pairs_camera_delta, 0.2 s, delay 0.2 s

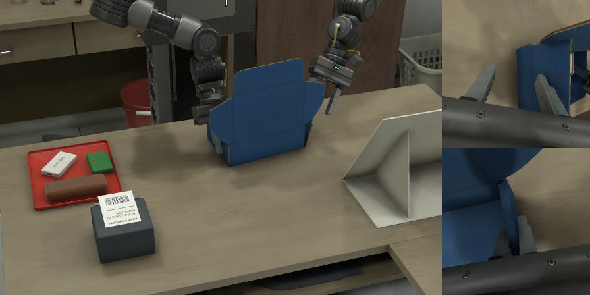R 4 3 1844, 19 97 13, -92 23 -31, 9. L 257 -111 1900, -35 94 -5, -87 -35 -34, 60. Base. Camera 1045, 0 -83 -55

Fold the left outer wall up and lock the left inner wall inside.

R: position x=+0 y=+0 z=+0 rotation rx=-0.2 ry=-0.5 rz=+0.2 grip=-9 | L: position x=-45 y=+27 z=-26 rotation rx=-8.4 ry=+1.6 rz=-0.5 grip=-3 | base forward=+0 left=+0 turn_left=+0.0
